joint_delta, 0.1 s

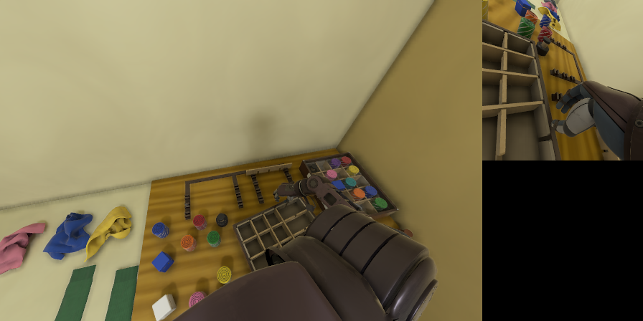R joints -29 40 18 95 78 -55 -63, 289 -363 905, 0 0 -100, 79 61 0, 19, tips 12 23 104, 20 55 105, 5 55 105, -8 33 55, -18 33 50. Torso joints 866. Base. Camera 114 -43 1586, 54 -32 -78, -52 -85 0

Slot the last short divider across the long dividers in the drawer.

R610472480451363534700501t500500500i500500500m500500500r499500501l500500500
